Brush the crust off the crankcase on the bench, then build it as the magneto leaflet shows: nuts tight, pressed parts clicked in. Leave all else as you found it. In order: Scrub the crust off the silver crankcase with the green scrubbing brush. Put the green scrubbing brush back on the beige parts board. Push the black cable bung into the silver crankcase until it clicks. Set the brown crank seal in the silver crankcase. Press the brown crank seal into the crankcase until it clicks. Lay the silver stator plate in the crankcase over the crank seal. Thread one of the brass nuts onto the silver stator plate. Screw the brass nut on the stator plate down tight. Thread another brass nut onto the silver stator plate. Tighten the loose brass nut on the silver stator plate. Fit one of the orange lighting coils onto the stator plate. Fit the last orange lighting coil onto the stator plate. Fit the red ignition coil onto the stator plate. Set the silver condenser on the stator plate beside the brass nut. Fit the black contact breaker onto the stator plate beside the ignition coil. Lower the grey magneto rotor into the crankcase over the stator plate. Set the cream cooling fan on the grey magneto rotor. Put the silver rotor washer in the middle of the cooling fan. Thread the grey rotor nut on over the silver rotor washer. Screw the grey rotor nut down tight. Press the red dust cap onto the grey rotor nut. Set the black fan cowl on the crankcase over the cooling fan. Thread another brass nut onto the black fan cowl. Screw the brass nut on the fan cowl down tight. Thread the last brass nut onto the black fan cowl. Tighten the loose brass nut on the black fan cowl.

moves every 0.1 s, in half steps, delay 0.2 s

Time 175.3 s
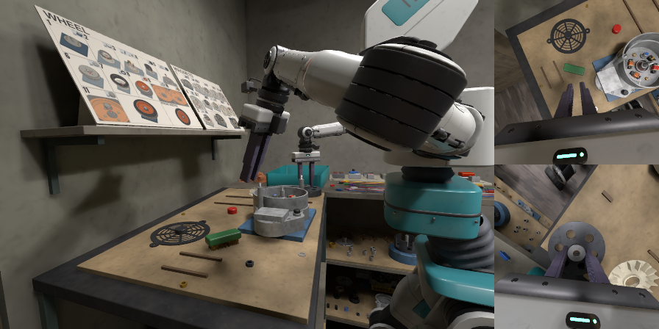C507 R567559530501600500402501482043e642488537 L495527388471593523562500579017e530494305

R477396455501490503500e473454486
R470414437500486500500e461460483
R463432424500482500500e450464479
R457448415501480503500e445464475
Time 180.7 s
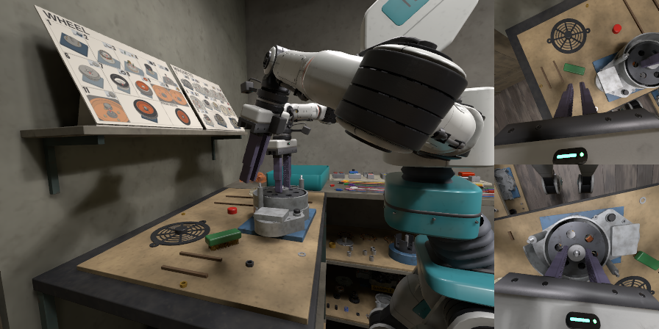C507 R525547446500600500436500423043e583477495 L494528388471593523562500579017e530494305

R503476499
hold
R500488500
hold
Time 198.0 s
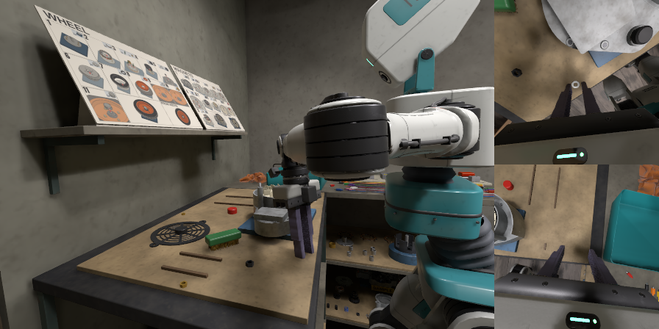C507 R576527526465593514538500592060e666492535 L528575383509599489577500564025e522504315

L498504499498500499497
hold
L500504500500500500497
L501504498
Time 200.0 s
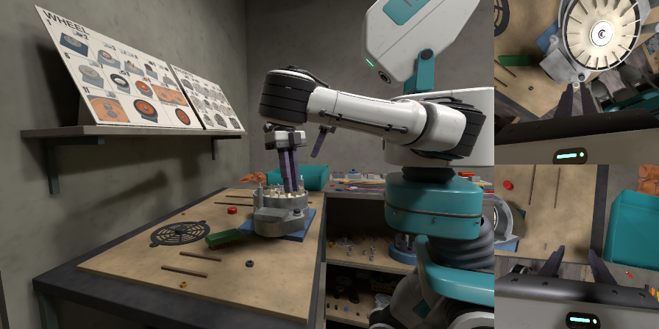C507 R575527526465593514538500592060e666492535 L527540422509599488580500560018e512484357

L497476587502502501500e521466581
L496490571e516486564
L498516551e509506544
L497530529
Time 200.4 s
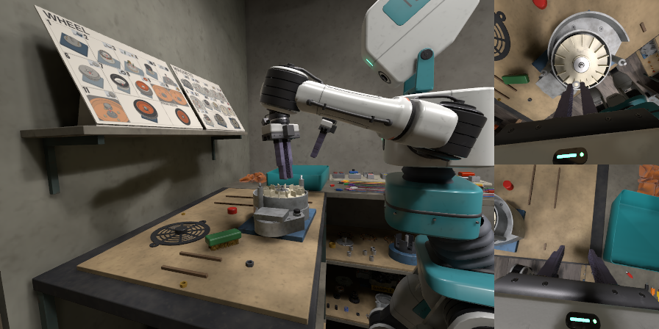C507 R575527526465593514538500592060e666492535 L527535439508599488581500558018e516478375

L498530512
L499520502
L500510500
hold
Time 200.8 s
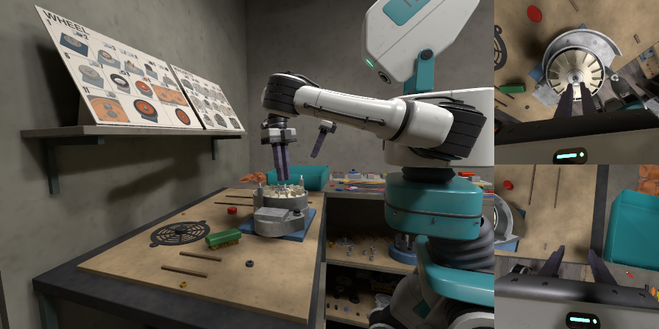C507 R575527526465593514538500592060e666492535 L526541445508599488581500558018e516481378

hold
hold
L500508500
L497518501
L497522501
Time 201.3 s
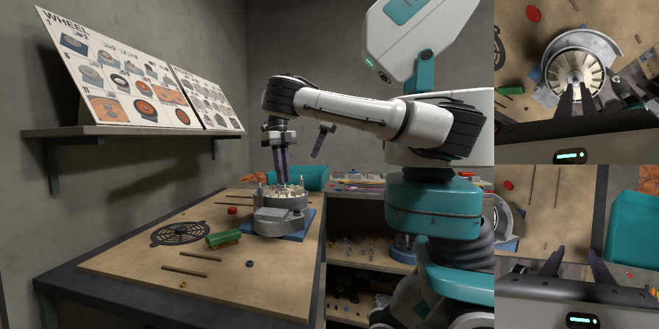C507 R575527526465593514538500592060e666492535 L526542445508599489581500558018e516481378

L499520502
L500518500
L500518500
hold
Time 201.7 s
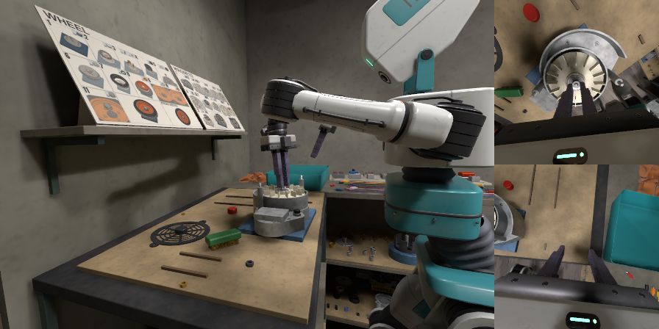C507 R575527526465593514538500592060e666492535 L526546445508599488581500558018e515484378

L500504500
hold
hold
L500500500
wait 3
L500500500500500500509
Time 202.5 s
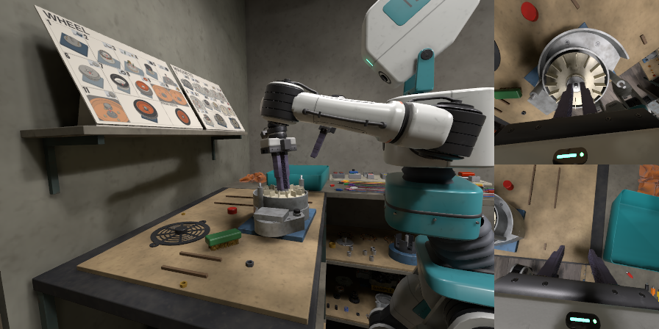C507 R575527526465593514538500592060e666492535 L526548445508599489581500558018e515484378

hold
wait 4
L500494500
L500480500
L498464493500498500500
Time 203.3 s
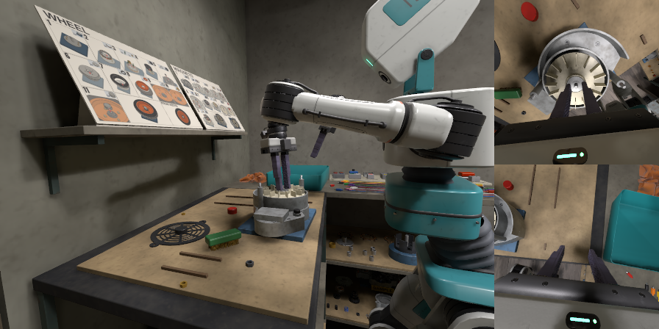C507 R575527526465593514538500592060e666492535 L526547445508599488581500558027e515484378

L491450477499490502500
L482454457500478504500
L470484433500460506500
L462512415497442507500
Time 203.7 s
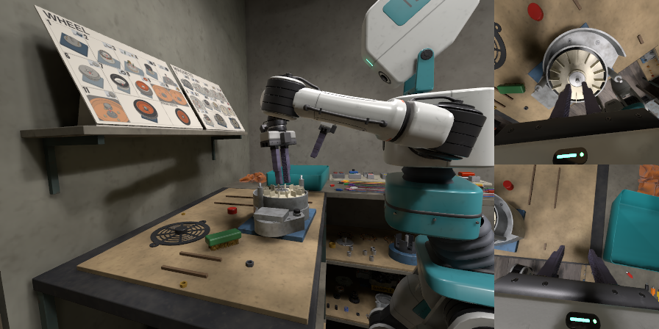C507 R575527526465593514538500592060e666492535 L524539442507599489578501563027e515480373

L458528407499428508500e492506398
L458532407499418508500e499506395
L461534406498410510500
L460534408498406510500
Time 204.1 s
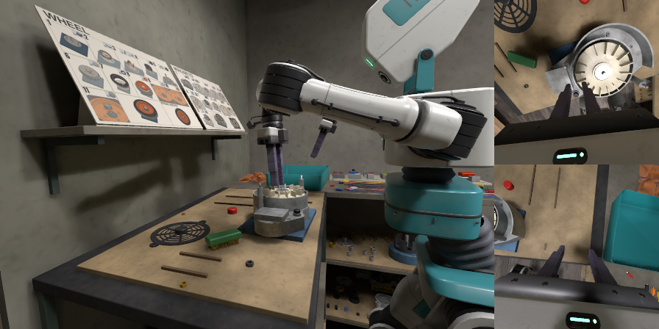C507 R575527526465593514538500593060e666492535 L515543421506600493532505594027e513481351

L458536407501404509500
L458534407502404507500
L458534407502408507500e532522410
L459534405500414504500e537524415
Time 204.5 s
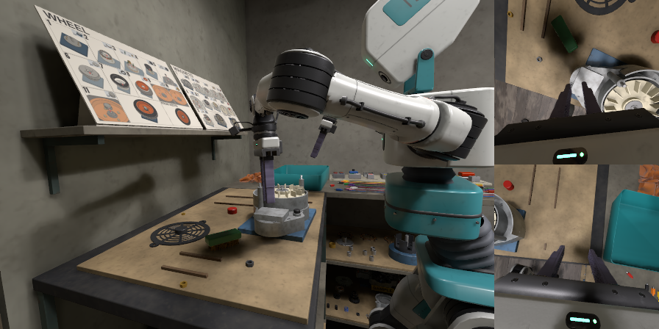C507 R575527526465593514538500592060e666492535 L507549403503600496469505595027e517486328

R500500500 L458534407502422505500e541526421
L463540413500434504500
L472548434501452503500
L480554456502470501500
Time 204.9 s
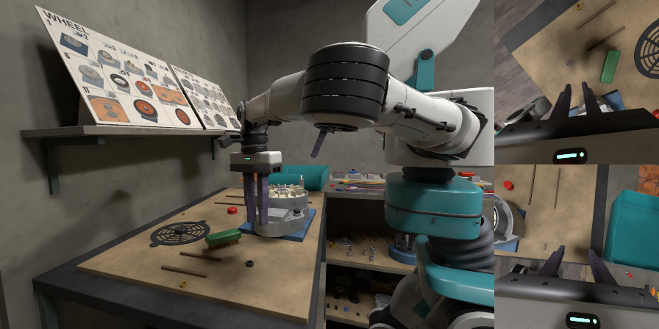C507 R575527526465593514538500592060e666492535 L498557382501600499419501558027e525492311

L491544479
L498528495497498501500
L500512500
hold
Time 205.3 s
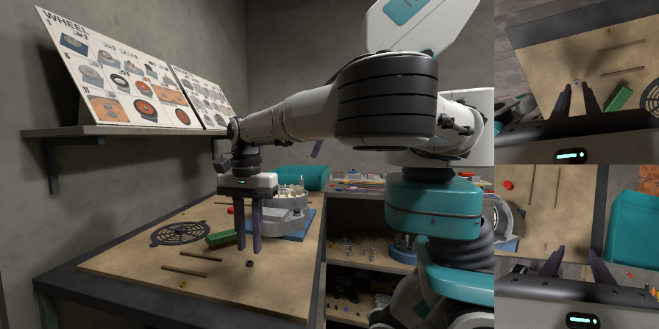C507 R575527526465593514538500592060e666492535 L494568374500600500409500542027e528496307

hold
L500512500502496501500
L499524502502494501500
L500528500
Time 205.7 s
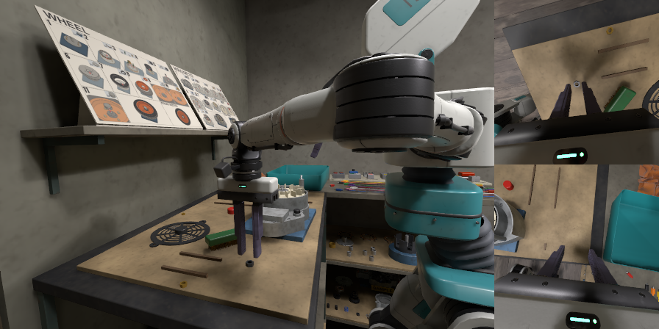C507 R575527526465593514538500592060e666492535 L494569374500600500409500541027e528496307

L498526499
L500516500
L500506500500500500473
hold
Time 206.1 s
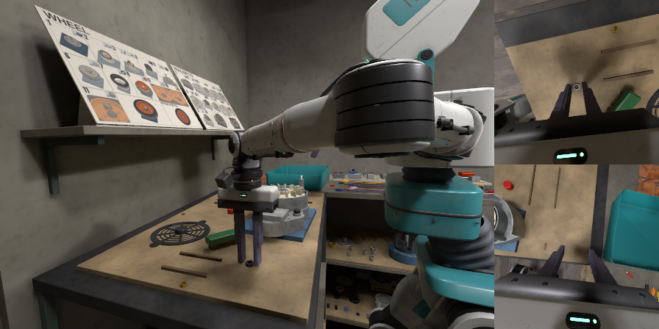C507 R575527526465593514538500592060e666492535 L494575374500600500408500539027e528497307

hold
hold
hold
hold
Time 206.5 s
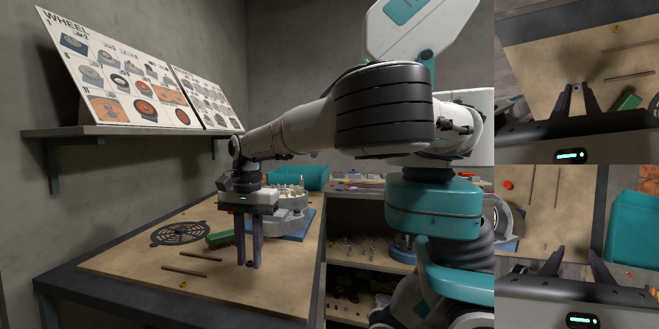C507 R575527526465593514538500592060e666492535 L494575374500600500408500539016e528497307

L500496500
L500482500
L503464503500496500500
L508440518500482500500
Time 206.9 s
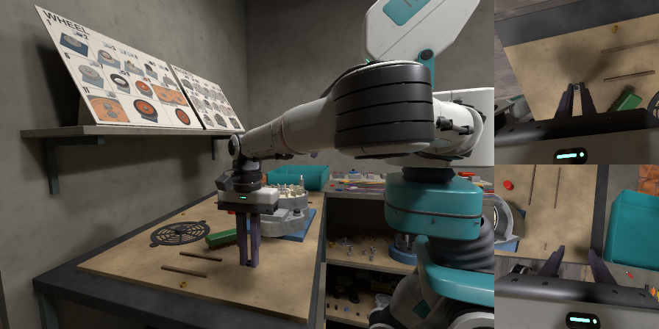C507 R575527526465593514538500592060e666492535 L494572374500600500408500539016e528497307

L514420535500464500500
L526428561499440497500e474462539
L533446581499418497500e465460557
L536460586500406500500e467462564
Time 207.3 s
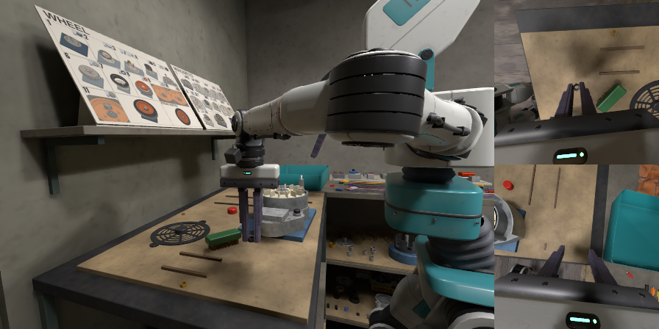C507 R575527526465593514538500592060e666492535 L498557384500600500400500504016e525492312

L536468585500400500500e472464562
L534472579503398499500e478462564
L533474577503398499500
L532474574502398501500
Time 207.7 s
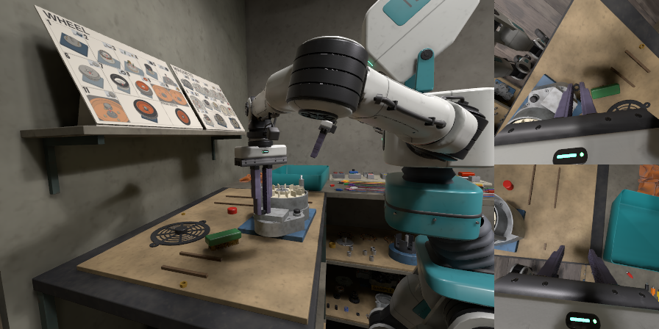C507 R575527526465593514538500592060e666492535 L505550400500600500418500442016e518483326

L530472573500398500500
L530472573501398498500
L533472577502398501500e501458575
L533470581502398501500e509452578
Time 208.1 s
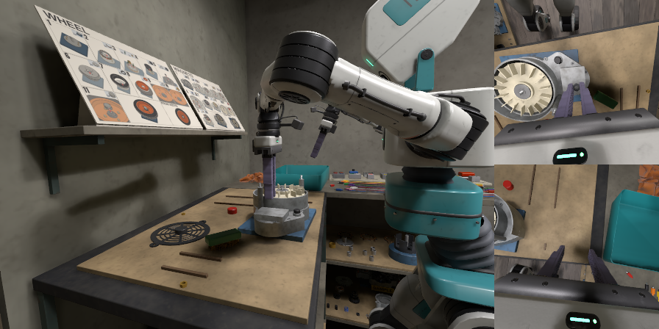C507 R575527526465593514538500592060e666492535 L512544417500600500482500402016e516476342

L536468585500398500500
L537468587501406498500
L536474586502420501500
L527494568502444501500
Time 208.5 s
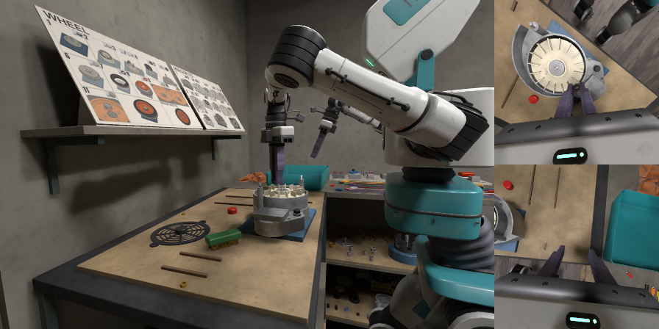C507 R575527526465593514538500592060e666492535 L520537435500600500554500416016e519466361

L521518546502466501500
L510530525501482498500
L501528509
L500516500
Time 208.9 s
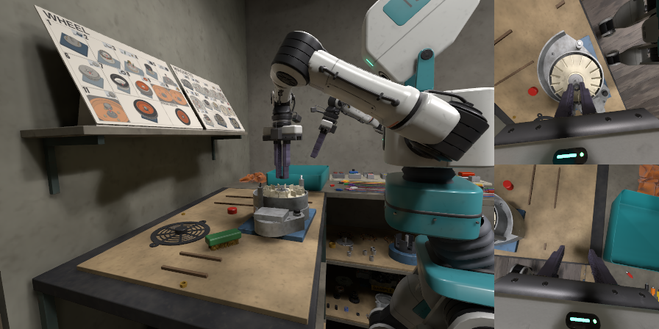C507 R575527526465593514538500592060e666492535 L525540447500600500577500437016e521464372

L501506498
hold
hold
L498510499
L498520499
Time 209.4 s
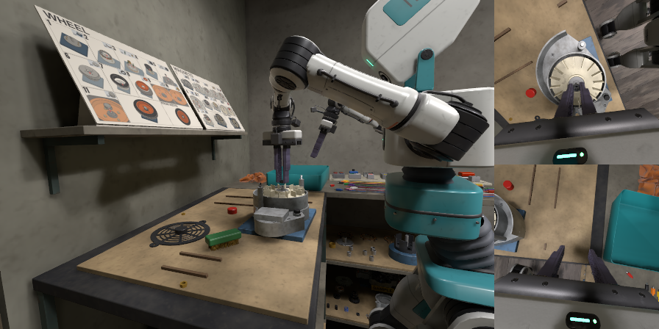C507 R575527526465593514538500592060e666492535 L525542447500600500577500436016e521465372

L498522499
L500520500
L500512500
hold
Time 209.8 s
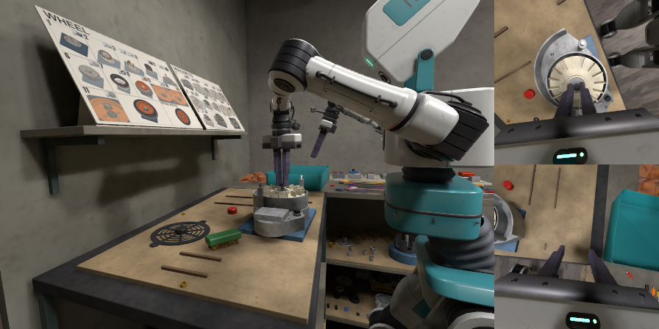C507 R575527526465593514538500592060e666492535 L525546446500600500577499436016e520467372

hold
L500506500502548501500
L500506500502596501500
L500506500500612500500
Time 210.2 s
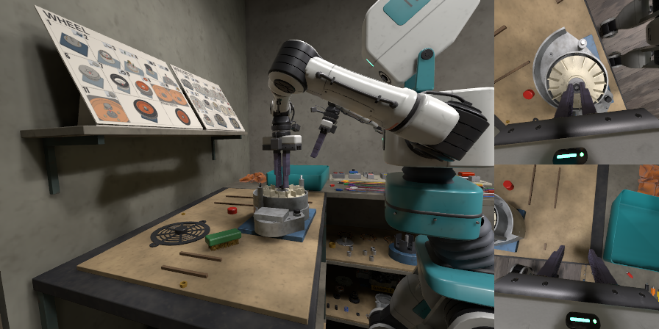C507 R575527526465593514538500592060e666492535 L525546446500600500559500419016e519468372

L500506500500612500500
L500506500500614500500e492518499
L500506500500614500500
L500504500500614500500
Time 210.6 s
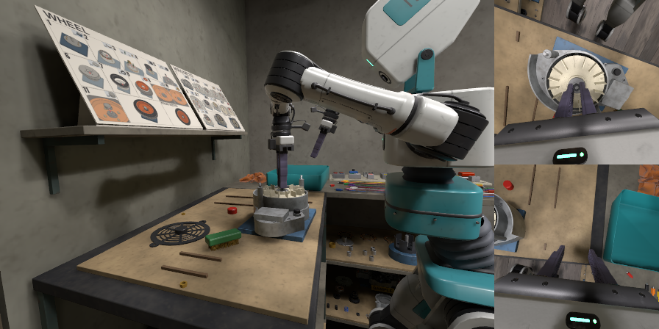C507 R575527526465593514538500592060e666492535 L525546446500600500489500401016e517473372

L500504500500614500500
L500504500500614500500
L500504500500614500500
L500504500500614500500
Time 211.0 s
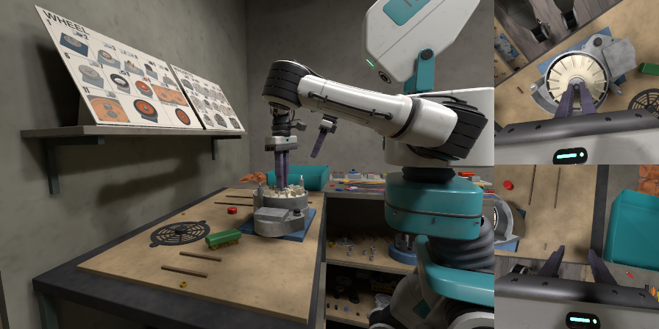C507 R575527526465593514538500592060e666492535 L525546447500600500412500452016e515477372

L500504500500614500500e496514500
L500504500500614500500
L500504500500612500500
L500504500500612500500
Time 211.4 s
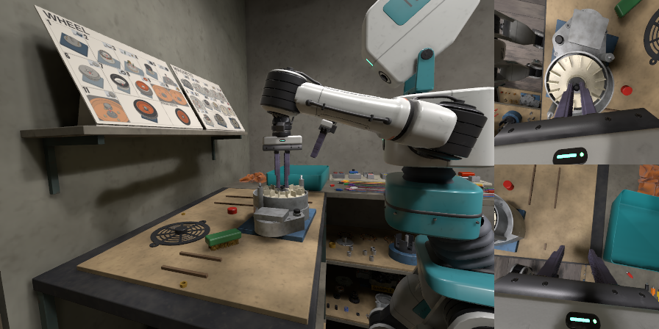C507 R575527526465593514538500592060e666492535 L525546447500600500406500535016e514481372

L500502500500614500500
L500502500498614499500
L500502500500614500500e499508504
L500502500500614500500
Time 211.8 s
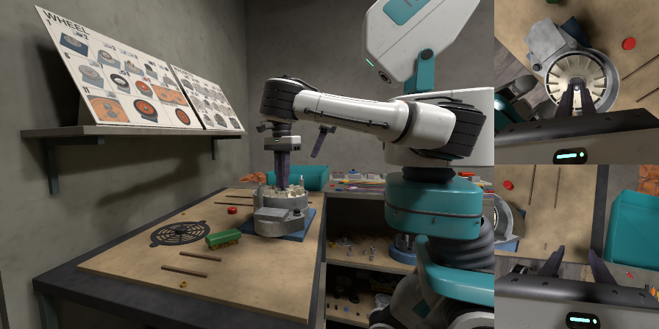C507 R575527526465593514538500592060e666492535 L525546446500600500465500594016e513485373

L500502500500614500500
L500502500500612500500
L500502500500612500500
L500502500500612500500
